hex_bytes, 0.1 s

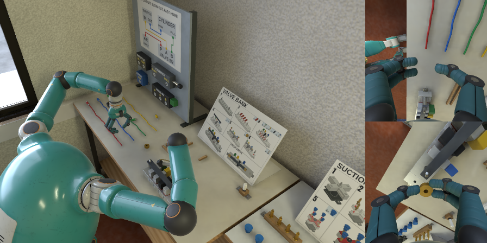R -5 935 789, 3 100 0, 18 0 98, 17, tips 0 -19 130, 12 13 130, -12 17 131. L -301 935 1146, 0 100 -1, 76 1 65, 31, tips 0 25 129, 12 -23 131, -12 -23 130. Base. Camera 1048, 1 61 79, 100 -1 0

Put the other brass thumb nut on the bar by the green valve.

8017FD81A800800800FA980080080080080080080080080075A88786D80780C6A4BFD800800800800800800800800800800800800
